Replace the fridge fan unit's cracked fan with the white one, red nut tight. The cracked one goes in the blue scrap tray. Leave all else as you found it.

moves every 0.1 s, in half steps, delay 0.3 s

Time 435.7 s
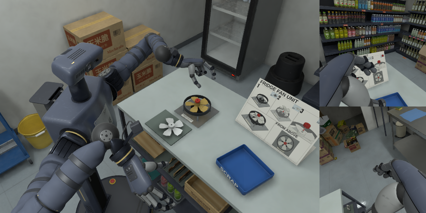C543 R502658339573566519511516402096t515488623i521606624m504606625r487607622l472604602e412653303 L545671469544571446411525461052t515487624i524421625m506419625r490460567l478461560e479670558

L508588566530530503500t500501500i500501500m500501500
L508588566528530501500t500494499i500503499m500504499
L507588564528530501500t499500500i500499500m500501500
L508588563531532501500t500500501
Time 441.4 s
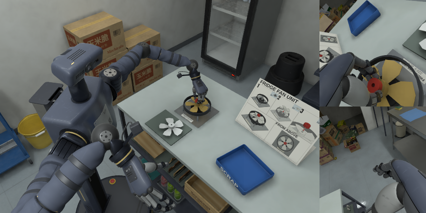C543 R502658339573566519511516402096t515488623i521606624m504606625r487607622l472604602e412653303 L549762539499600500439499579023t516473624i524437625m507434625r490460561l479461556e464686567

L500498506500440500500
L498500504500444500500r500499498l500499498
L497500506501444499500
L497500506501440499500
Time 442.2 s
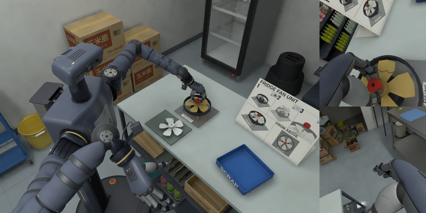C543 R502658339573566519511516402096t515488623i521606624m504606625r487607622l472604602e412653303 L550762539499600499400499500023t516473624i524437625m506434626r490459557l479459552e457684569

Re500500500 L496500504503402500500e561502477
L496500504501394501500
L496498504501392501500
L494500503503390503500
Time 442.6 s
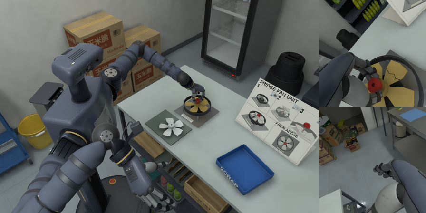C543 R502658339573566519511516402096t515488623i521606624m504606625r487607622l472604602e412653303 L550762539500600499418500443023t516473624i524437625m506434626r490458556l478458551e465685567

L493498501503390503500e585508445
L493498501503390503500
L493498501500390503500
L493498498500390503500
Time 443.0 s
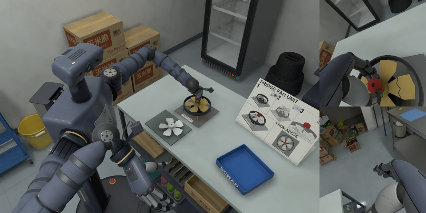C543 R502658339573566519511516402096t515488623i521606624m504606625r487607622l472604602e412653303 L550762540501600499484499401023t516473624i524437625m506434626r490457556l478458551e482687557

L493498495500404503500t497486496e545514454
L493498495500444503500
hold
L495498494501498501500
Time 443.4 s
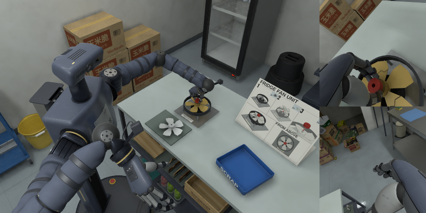C543 R502658340573566519511516402096t515488623i521606624m504606625r487607622l472604602e412653303 L550762540501600499558499419023t516474624i524438625m506435625r490457556l478458551e493690547

hold
hold
L499498499500500500500 B500500500
hold
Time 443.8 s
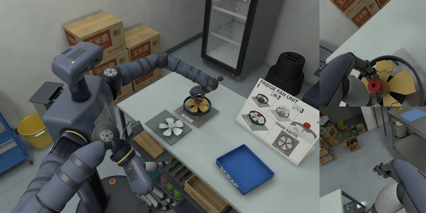C543 R502658340573566519511516402096t515488623i521606624m504606625r487607622l472604602e412653303 L550762540501600500565500424023t516474624i524438625m506436625r490457556l478458551e494691545

hold
hold
L500500500500500500500
Li499506498m500509497
L499498499
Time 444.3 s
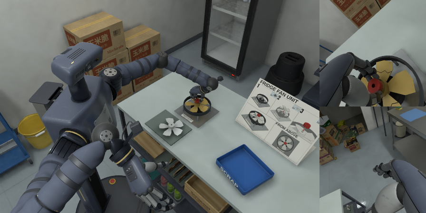C543 R502658339573566519511516402096t515488623i521606624m504606625r487607622l472604602e411653303 L550762540501600500565499424023t515475624i524438625m506436625r490457556l478458551e494691546

hold
L500500500
hold
hold
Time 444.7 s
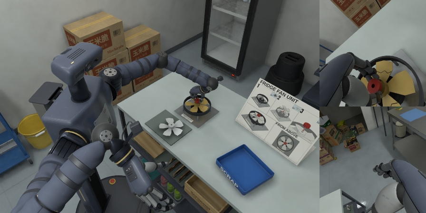C543 R502658339573566519511516402096t515488623i521606624m504606625r487607622l472604602e412653303 L550762541501600500565499424023t515475624i524439625m506436625r490457556l478458551e494691545

hold
L500500500500502500500i499505499m500508497
L497500497500510503500t499493498i500502499m500504498
L497498494500526503500t500501500i500500499m499500500
L497498494499560501500t500502500i500499500m500499500
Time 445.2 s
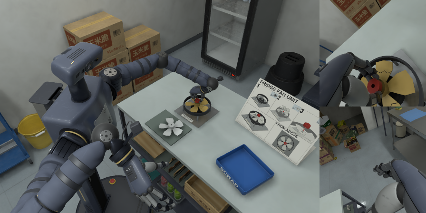C543 R502658339573566519511516402096t515488623i521606624m504606625r487607622l472604602e412653303 L550762541501600500565499424023t514475624i524439625m506435625r490457556l478458551e494691545

L497498497500594500500t499503500i500498500m500497500
L499498499501610499500t499504500i500497500m500496500
L499500499500612500500t499506500i500491500m500492500r500501502l500501502e434482555
L500500500500612500500t500504501i499491500r500501504l500501503
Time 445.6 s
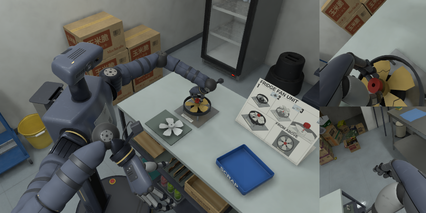C543 R502658339573566519511516402096t515488623i521606624m504606625r487607622l472604602e412653303 L550762540500600499538500407027t515476624i524436625m506434626r490457556l478458551e489689551

L499500501500612500500t500501501r500503505l501502506
L499502501500610500500i500498500r500501506l501501503
L499500501499608499500
L499498501499600499500r500499503l500500502
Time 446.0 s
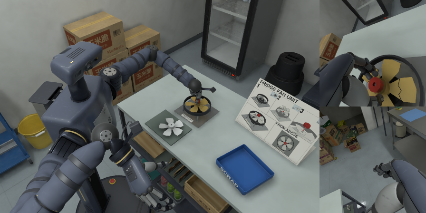C543 R502658339573566519511516402096t515488623i521606624m504606625r487607622l472604602e411653303 L550762540499600500456500410040t515482624i524427625m506426626r490459559l478459553e474686562

L499498501499592499500r500500502
L500500503497582500500r500500502
L503500503497568500500l500500502
L503500503499558499500r500500501
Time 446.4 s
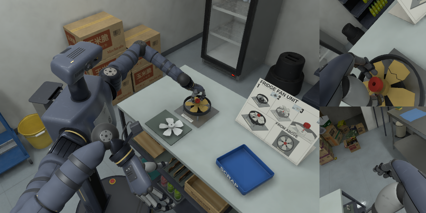C543 R502658339573566519511516402096t515488623i521606624m504606625r487607622l472604602e411653303 L549762539499600501406500467040t515481625i524426625m506426626r490459564l478460557e460684569

L501500504499554499500
L500500503500554500500l501501501
L501500501500556500500
L500500500500558500500
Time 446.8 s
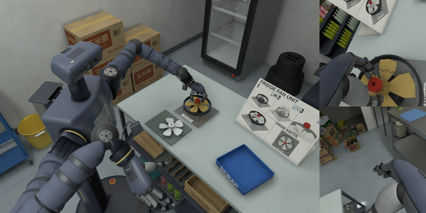C543 R502658339573566519511516402096t515488623i521606624m504606625r487607622l472604602e411653303 L549762539500600500401499516040t515481625i524426625m506426626r490460566l478460559e456683570

L500498500500556500500
L501498499500562500500
L500500500500574500500
Re499500501 L500500497499584499500e561508475
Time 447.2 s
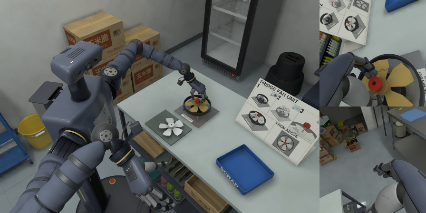C543 R502658339573566519511516402096t515488623i521606624m504606625r487607622l472604602e411653303 L549762540499600501416499554040t515481625i524426625m506426626r490460566l479461560e460684569

L501500499499596499500
L503496500500606500500
L499502499501612501500
L500502497501612501500e600518423
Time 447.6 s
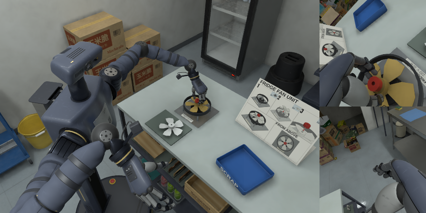C543 R502658339573566519511516402096t515488623i521606624m504606625r487607622l472604602e411653303 L549762540500600500458500591040t515481625i524426625m506426626r490460566l479461560e472686563

L499502499501612501500
L500498500501610501500
L499500499501576501500
hold
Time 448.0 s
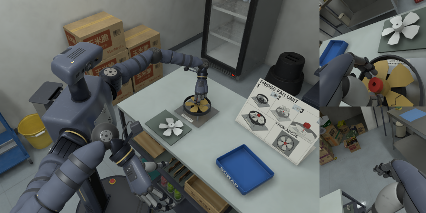C543 R502658339573566519511516402096t515488623i521606624m504606625r487607622l472604602e411653303 L550762540501600500538500592040t515481625i524426625m506426626r490460566l479461560e492690548

L498500504504506502500
hold
Lt500496500i500502500m500503500
L500502500t500493500i500505500m500506500
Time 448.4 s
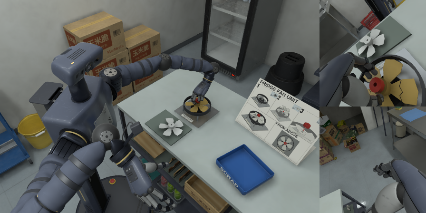C543 R502658339573566519511516402096t515488623i521606624m504606625r487607622l472604602e411653303 L549762539500600499574500568040t515481625i524426625m506426626r490460566l479461560e498692541

L499502501
L497502503500498500500t500494499i500505500m500506499
L497500503500496500500t500497499i500505500m500506499
L499500501500492500500t501499500i500505500m500506500
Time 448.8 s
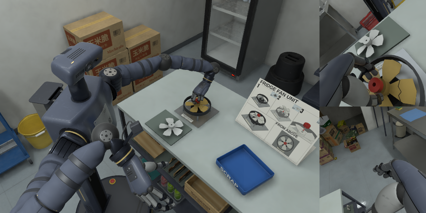C543 R502658339573566519511516402096t515488623i521606624m504606625r487607622l472604602e411653303 L549762540500600500574500567032t515476625i524429625m506430626r490460566l479461560e498692541

L500500500500488500500i500505500m500500499
L500500500500480500500t501499500i500501500m500501500
L501500501500468500500t501493498i499502499m500504498l500500499
L500500503500440500500t502488497i499504498m500506498r500500497l500500497e461488543
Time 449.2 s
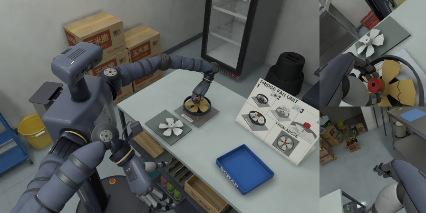C543 R502658339573566519511516402096t515488623i521606624m504606625r487607622l472604602e411653303 L549762540500600500571500570027t514475625i524434626m506433626r490460566l479461560e497692542

L499500501500410500500m500507498
L499500501500394500500t502489498i499506499r500500497l501500497
L500498503500390500500t502487497i499507499m500508498r500500497l501499497
L500498503499390499500t502486496i498507498r500500497e401474566
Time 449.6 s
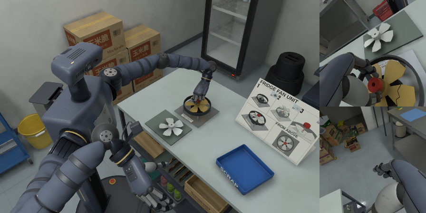C543 R502658339573566519511516402096t515488623i521606624m504606625r487607622l472604602e411653303 L549762540499600501543500590025t514473624i524434625m506433625r490460564l479461558e489690551

L500500503500392497500i498508498m499509497r500500497l500500498
L500500503500402497500t502487497r500500497l500500498
L498500504500418500500l500500498
L500500506500426500500
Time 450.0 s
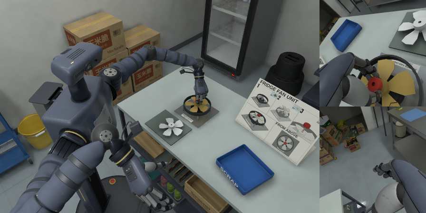C543 R502658339573566519511516402096t515488623i521606624m504606625r487607622l472604602e411653303 L549762540499600500465499594024t514472624i524434625m507433626r490460561l479460555e469686565

L500500506501434499500r499499498l500499498
L498500504501440499500
L498500504501442499500
L498500504500444500500t500488496r500498499l500499499
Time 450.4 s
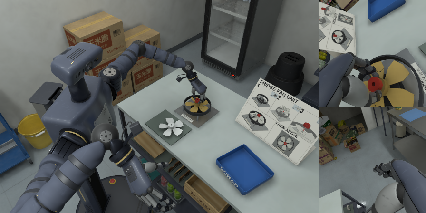C543 R502658339573566519511516402096t515488623i521606624m504606625r487607622l472604602e411653303 L549762540499600500418499557024t515472624i524434626m506434626r491460558l479460552e459684569

L498500504500442500500
L498500504503440500500
L498500504503438500500
L498500504503434500500
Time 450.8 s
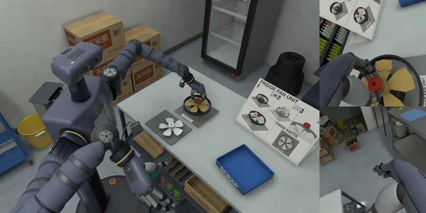C543 R502658339573566519511516402096t515488623i521606624m504606625r487607622l472604602e411653303 L549762539499600499402499518024t515472624i524434626m506434626r490458556l478459551e456684570

L498500504501420501500
L498500504501406501500
L498500504503396500500e572504472
L498500504503392500500
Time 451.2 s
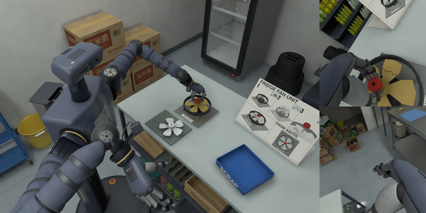C543 R502658339573566519511516402096t515488623i521606624m504606625r487607622l472604602e411653303 L549762539500600499404499471024t515472624i524434626m506434626r490458556l478458551e461685568

L498498504501390501500
L497500503501390501500t499486497m500506498e579510450
L497500503501392501500
L496498501500392503500e565512446
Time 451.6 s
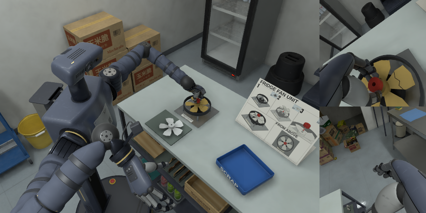C543 R502658339573566519511516402096t515488623i521606624m504606625r487607622l472604602e411653303 L550762540501600499452500412024t515474624i524435625m506435625r490458556l478458551e477686561

L496500501500390503500
L497500500501398501500
L497498500500438500500
L497500500500478500500
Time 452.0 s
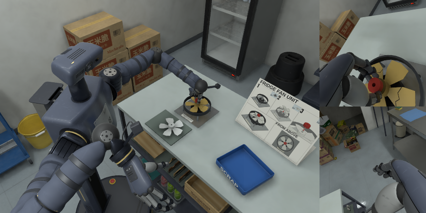C543 R502658339573566519511516402096t515488623i521606624m504606625r487607622l472604602e411653303 L550762540501600499531499405024t513474624i524436625m506436625r490458556l478458551e491689549

hold
hold
L499498499500500500500
Lt502485496i499506498m500504498
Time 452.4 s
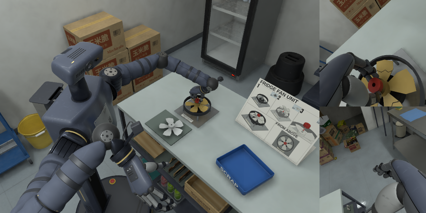C543 R502658339573566519511516402096t515488623i521606624m504606625r487607622l472604602e411653303 L549762540500600500565500424023t513474624i524436625m506436625r490458556l478458551e494691545

hold
hold
L497500500500514500500t502487497i499505499
L499500501500530500500t500495499i500502499m500502499
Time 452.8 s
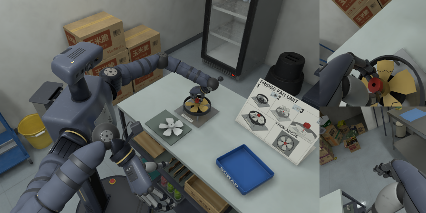C543 R502658339573566519511516402096t515488623i521606624m504606625r487607622l472604602e411653303 L550762540500600500566500425023t513474624i524436625m506435625r490458556l478458551e495691545

L499498501499562499500t499501500i499500500m500499500
L499500501499596499500t498502500i500499500m500498500
L500500500500612500500t499503500i500497500m500497500
L500498500500614500500t499504500i500496500m500496500e434480555
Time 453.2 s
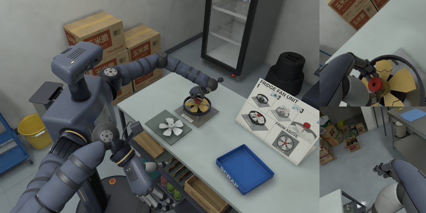C543 R502658339573566519511516402096t515488623i521606624m504606625r487607622l472604602e411653303 L549762540500600500554500416025t514474624i524434625m506435625r490458556l478458551e492690548

L500498500499614499500t500505500i500493500m500493500r500500503l500501503
L501498499499614499500t501504500r500501504
L500500500500614497500t501501500r500503504l501502506
L500500500500612497500t501500500r500502505l500501503
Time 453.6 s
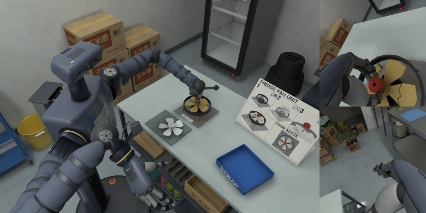C543 R502658339573566519511516402096t515488623i521606624m504606625r487607622l472604602e411652303 L549762540499600500477499403032t513478624i524431625m506431625r490458556l478458551e478687559

L499498499499604499500r500501505
L500496497499594499500r500500504l500500502
L500498500499584499500
L501498501499570499500r500500502
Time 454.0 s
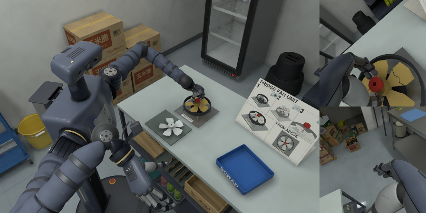C543 R502658339573566519511516402096t515488623i521606624m504606625r487607622l472604602e411652303 L549762540499600500413499451040t514481624i524426625m506426625r490460562l478460556e462684568

L503498500499560499500l501500502
L503498500499556499500
L501498501499556499500
L500498500499556499500
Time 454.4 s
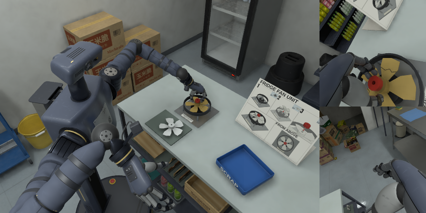C543 R502658339573566519511516402096t515488623i521606624m504606625r487607622l472604602e411652303 L549762540498600500400498506040t514481624i524426625m506426625r490460566l478460558e457683569

L500500500499556499500
L500500500500556500500
L501498499500564500500
L500498497500576500500
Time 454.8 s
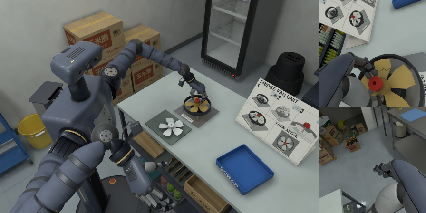C543 R502658339573566519511516402096t515488623i521606624m504606625r487607622l472604602e411652303 L549762540499600500411499545040t514481624i524426625m506426625r490460566l479460559e459683569

L500500497499588499500e563510475
L500500497499598499500
L503496500500608500500
L500502500501612501500
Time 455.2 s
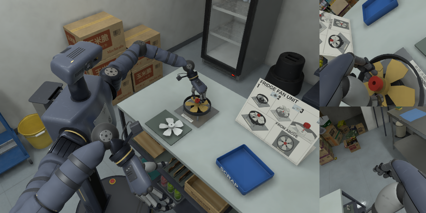C543 R502658339573566519511516402096t515488623i521606624m504606625r487607622l472604602e411652303 L549762540499600500438499578040t514481624i524426625m506426625r490460566l479460559e464685567

L501502499500612500500e600516420
L499502499501612501500
L499498499503608500500
L497500500501572501500
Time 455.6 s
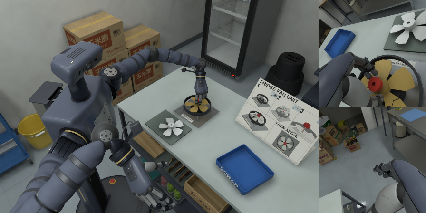C543 R502658339573566519511516402096t515488623i521606624m504606625r487607622l472604602e411653303 L550762540500600500521500598040t514481624i524426625m506426625r490460566l479460559e488690552

hold
L498502504504504502500
hold
L500500500t501496500i500504500m500503500
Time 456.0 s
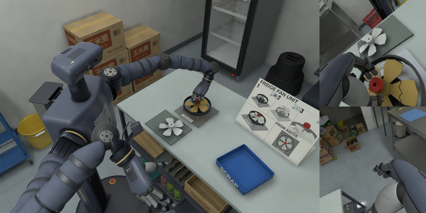C543 R502658339573566519511516402096t515488623i521606624m504606625r487607622l472604602e411653303 L550762539500600499574501567040t514481624i524426625m506426625r490460566l479460559e498692541

Lt501494500i500505500m500504500
L500500500501498499500i500505500m500504500
Lt500495500i500505500m500504500
L499500501500496500500t500495500i500505500m500504500
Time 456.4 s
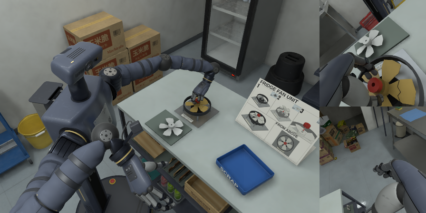C543 R502658339573566519511516402096t515488623i521606624m504606625r487607622l472604602e411653303 L549762540500600501574500567036t515479625i524428625m506428625r490460566l479460559e498692541

L500500500500492500500t499500500i500505500m500504500
L500500500500488500500t500501500i500506500m500504501
L500500500500480500500t500496499i500502500m500501500
L500500500500466500500t501490498i499504499m500503499r500500498l500500499
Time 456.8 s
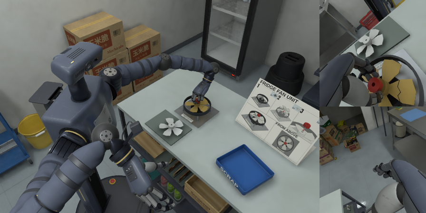C543 R502658339573566519511516402096t515488623i521606624m504606625r487607622l472604602e411653303 L549762540500600501572499569026t515475625i524434626m506433625r490460566l479460559e497691542

L501500501500436500500t501484496i498506497m500505497r500500497l500500497e460490545
L501500501500408500500t502485496i498507497m500507497
L500500500499394499500r500500497
L500498500499392499500i499508498r500500497l501499498
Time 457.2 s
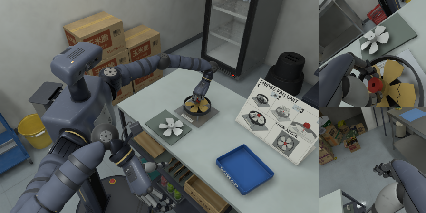C543 R502658339573566519511516402096t515488623i521606624m504606625r487607622l472604602e411653303 L549762540500600501556499583024t515474624i524436626m506433625r490460565l479460559e493691547

L501498501499390499500l501499498
L501498501500392497500r500500497l500499498
L500498503500404497500
L501500504500420500500r500499497l500500498
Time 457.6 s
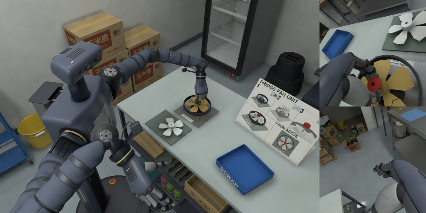C543 R502658339573566519511516402096t515488623i521606624m504606625r487607622l472604602e411653303 L549762540498600501482499598023t515472624i524435625m506433625r490460562l479460555e474687562

L501500504500428500500
L501500504501434499500t500488497r500499498l500499498
L500500503501438499500
L500500503501442499500r500499499l500499498
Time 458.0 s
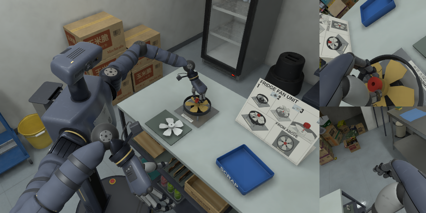C543 R502658339573566519511516402096t515488623i521606624m504606625r487607622l472604602e411653303 L549762540498600500425498566023t515472624i524435625m506433625r490460559l479459553e461684568

L501500504501442499500
L500500506500440500500
L500500506500438500500r499499499
L500500506500436500500
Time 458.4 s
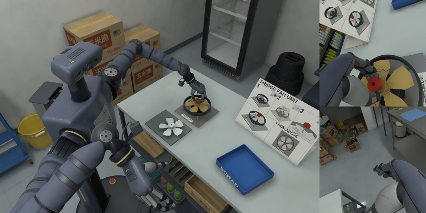C543 R502658339573566519511516402096t515488623i521606624m504606625r487607622l472604602e411653303 L549762539499600500404499527023t515472624i524435625m506433625r490459557l478458551e457683569

L500500506501428501500
Re501500501 L500500506501414501500e543504485
L498500504503402500500
L498498504503394500500
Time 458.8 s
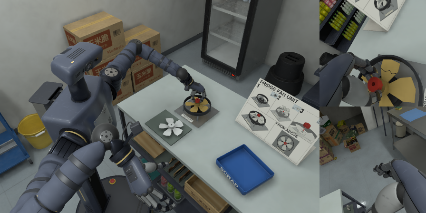C543 R502658339573566519511516402096t515488623i521606624m504606625r487607622l472604602e411653303 L549762539499600498402499481023t515472624i524435625m506433625r490458556l478458551e459684569

L498500504501390501500
L498500504500390500500e581510453
L497500503500390500500
L497500503500390503500
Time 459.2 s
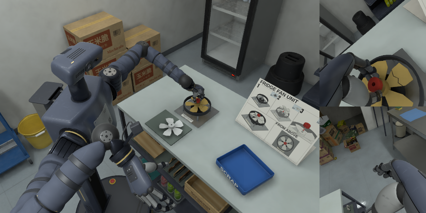C543 R502658339573566519511516402096t515488623i521606624m504606625r487607622l472604602e411653303 L550762539501600499440499420023t515473624i524436625m506434625r490458556l478458550e474686562

L496500501500390503500t500485496i499506498m500505498r500499500e566510445
L496500501500392503500
L497498500500408503500
L496500498499450501500
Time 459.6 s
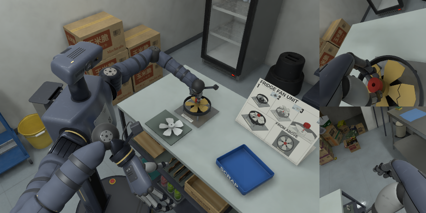C543 R502659339573566519511516402096t515488623i521606624m504606625r487607622l472604602e411653303 L550762540502600499517499401023t515474624i524437625m506435625r490458556l478458550e489688551

L494500500500484500500
hold
hold
L499498499500500500500
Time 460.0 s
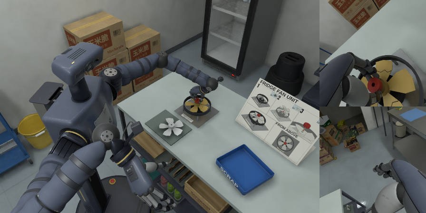C543 R502658339573566519511516402096t515488623i521606624m504606625r487607622l472604602e411653303 L550762540501600500564499423023t514473624i524437625m507434625r490457556l478458550e494690546

hold
hold
hold
L499498499500500500500
